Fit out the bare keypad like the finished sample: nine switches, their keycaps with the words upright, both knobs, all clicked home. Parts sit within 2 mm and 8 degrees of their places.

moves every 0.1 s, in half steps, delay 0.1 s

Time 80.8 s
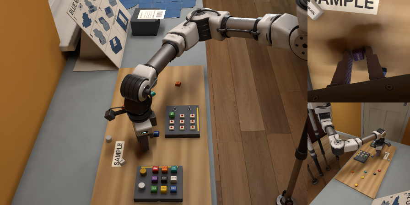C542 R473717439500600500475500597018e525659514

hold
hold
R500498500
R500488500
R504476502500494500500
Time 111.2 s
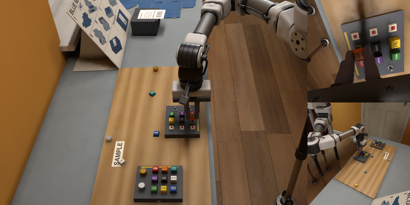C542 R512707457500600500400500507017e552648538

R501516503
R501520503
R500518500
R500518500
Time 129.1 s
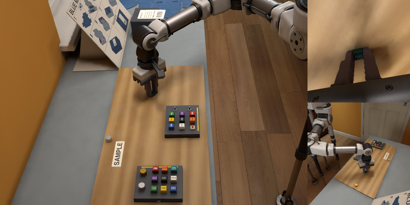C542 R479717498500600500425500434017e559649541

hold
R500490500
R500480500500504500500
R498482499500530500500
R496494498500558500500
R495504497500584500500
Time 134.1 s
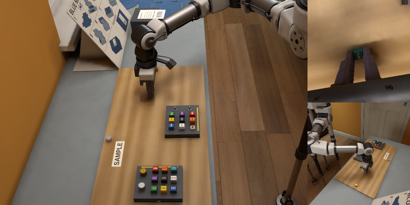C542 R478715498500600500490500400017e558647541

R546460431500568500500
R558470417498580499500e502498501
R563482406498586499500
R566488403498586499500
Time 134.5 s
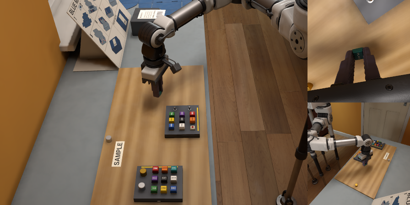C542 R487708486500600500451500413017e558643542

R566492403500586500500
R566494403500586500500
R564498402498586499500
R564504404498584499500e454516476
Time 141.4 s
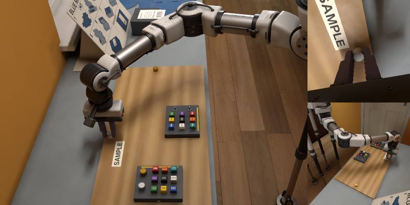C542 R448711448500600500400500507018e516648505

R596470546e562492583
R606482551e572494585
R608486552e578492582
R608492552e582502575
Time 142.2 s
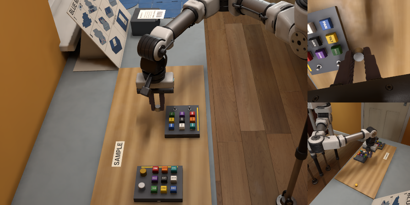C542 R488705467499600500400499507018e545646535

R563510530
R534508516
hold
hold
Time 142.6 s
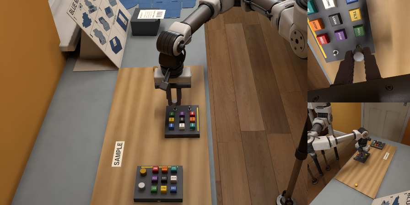C542 R499706473500600500400500507018e558646541

hold
R498506499
R498512499
R498516499
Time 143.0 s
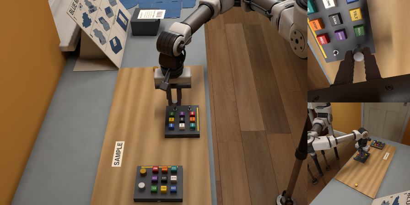C542 R499707472500600500400500507018e558646541

R500518500
R500520500
R500520500
R500518500
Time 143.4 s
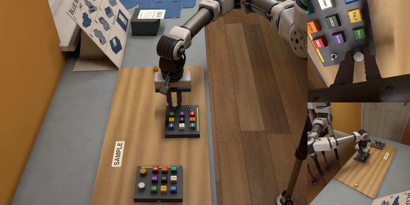C542 R499711472500600500400500507018e558648541

R500516500
R500514500
hold
R500504500
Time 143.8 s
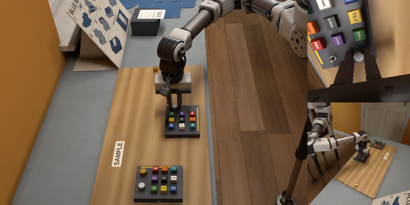C542 R499712472500600500400500507018e558648541

R500496500
R500494500
hold
hold
R500498500500500500510
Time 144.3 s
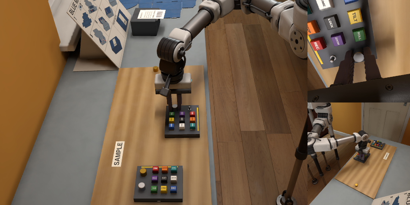C542 R499712472500600500400500507018e558648541

R500500500500500500508
R500500500
hold
hold
R500498500
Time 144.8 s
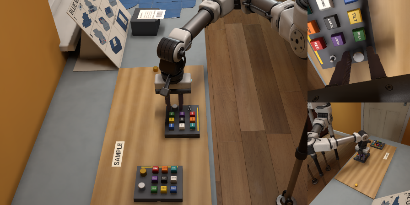C542 R499712472500600500400500507026e558648541

R500482500
R499466506
R493466534
R483478567e539496516
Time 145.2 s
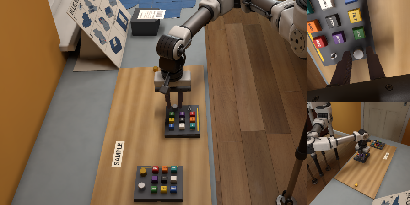C542 R499709473500600500400500507026e558646541

R473490598e550500520
R469496612
R467498620500500500500
R467502620
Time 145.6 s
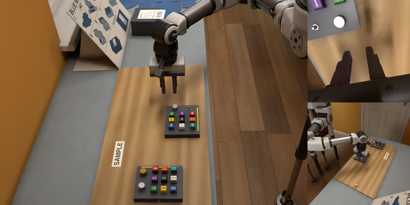C542 R494705490500600500400500507026e566645545

R467506620
R469510620
R470514619
R470518614
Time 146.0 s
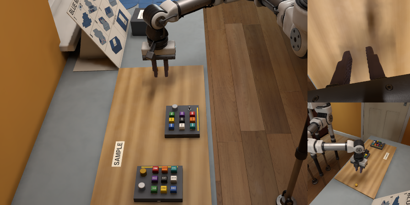C542 R487706513500600500400501507026e572644546

R476526588e496516498
R482528560e495522497
R492520530e496516498
R497508512e500500500
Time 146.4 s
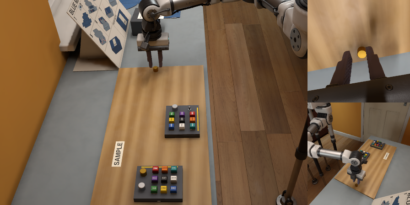C542 R482711532501600499400501507026e572647546

Re500500500
hold
hold
hold
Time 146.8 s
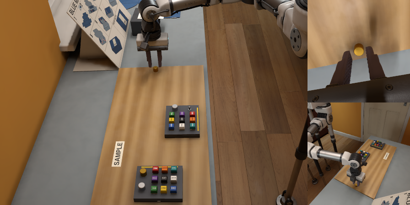C542 R482712533500600500400500507026e572648546

R500514500
R499528502
R500528500
R500514500500500500474
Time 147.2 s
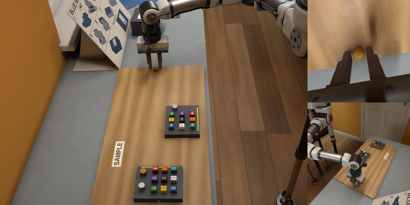C542 R482715533500600500400500507026e572649546

hold
hold
hold
hold
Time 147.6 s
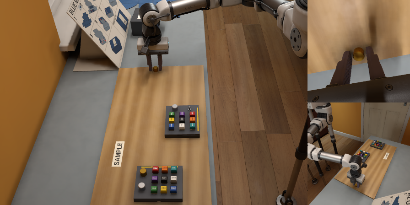C542 R482716533500600500400500507021e571650546

hold
R500498500
R500488500
R502476496
R513462473
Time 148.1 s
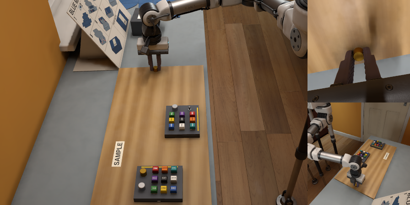C542 R482716533500600500400500507018e572649546

R526456441
R540460411
R548470390
R555480380
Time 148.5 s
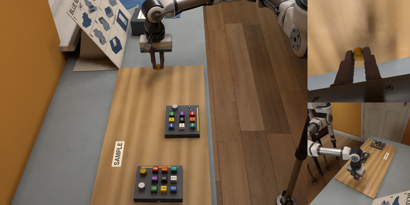C542 R486708523500600500400500507018e574645547

R557488376
R557492376e494506499
R555496376
R555500376
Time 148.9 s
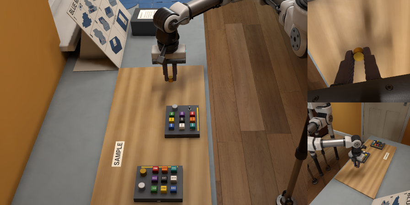C542 R498705499500600501400500507018e575644547

R553504379
R546508400
R533512427
R519508460
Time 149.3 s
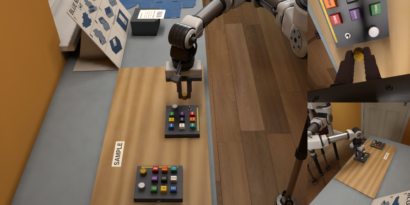C542 R508705476500600501400500507018e568645545

hold
R501500498
hold
hold
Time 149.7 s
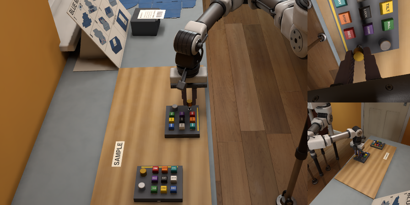C542 R511706471500600500400500507018e565645544

R499506502
R499512502
R499516502
R500518500
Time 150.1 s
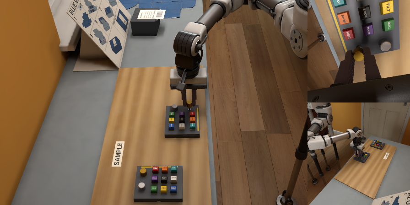C542 R511708472500600500400500507018e565646544

R500518500
R500520500
R500518500
R500516500e501518498
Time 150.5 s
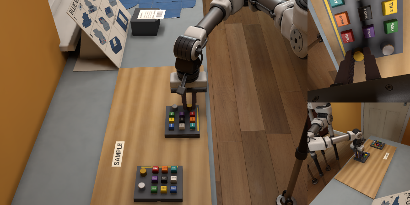C542 R511711472500600500400500507018e565648544

R500514500e501516498
hold
R500502500
R500494500
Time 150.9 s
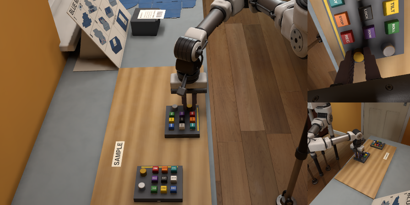C542 R511712472500600500400500507018e566649544

R500492500
hold
hold
hold
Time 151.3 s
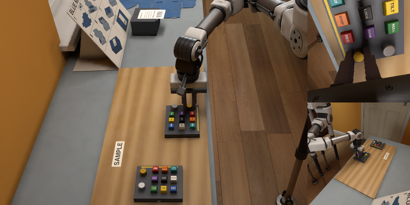C542 R511712472500600500400500507018e565649544

R500498500500500500510
R500500500500500500508
hold
hold
hold
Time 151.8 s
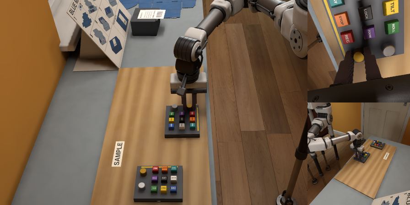C542 R511712472500600500400500507025e565649544

R500496500
R500474500
R499448497
R492432479
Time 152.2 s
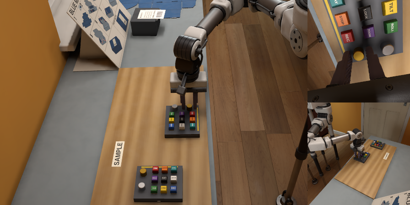C542 R511710472500600500400500507026e565648544

R483432456500500500540
R472436433500500500540
R468442423500500500540
R473454432500500500540
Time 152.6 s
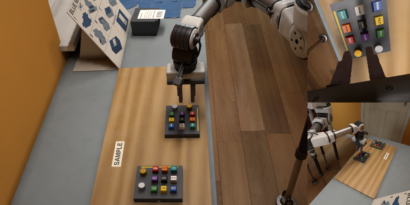C542 R508696464500600500400500507026e556641541

R479470450500500500540
R490486475498500499540
R496494489498500499540
R500500500500500500540
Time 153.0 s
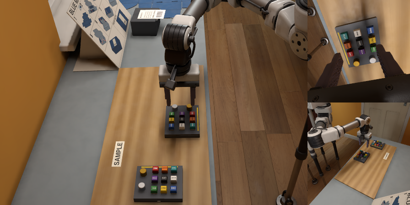C542 R503690454500600500400500507066e545637534

R500500500499500502540
R500500500500500500535
R500500500500500500500
hold
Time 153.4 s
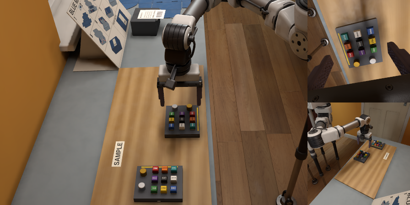C542 R503689454500600500400500507104e545637534

hold
hold
hold
hold
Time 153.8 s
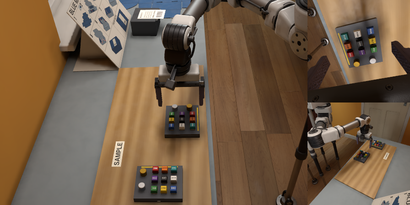C542 R503690454500600500400500507110e545637534

hold
hold
hold
hold
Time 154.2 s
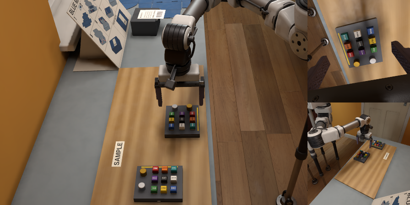C542 R503690454500600500400500507110e545637534

hold
hold
hold
hold
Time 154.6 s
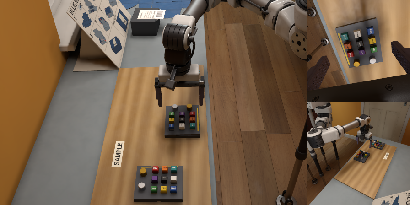C542 R503690454500600500400500507110e545637534

done
